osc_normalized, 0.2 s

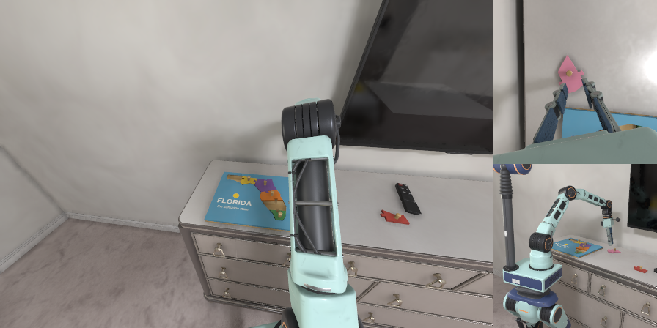R 577 -268 78, 0 -20 -98, -100 -5 1, 36. Base. Camera 7 121 563, 81 -13 -57, -15 -99 0

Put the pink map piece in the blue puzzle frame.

[0.037, -0.122, -0.053, -0.004, 0.001, -0.178, 0.47, 0.000, 0.000, 0.000]
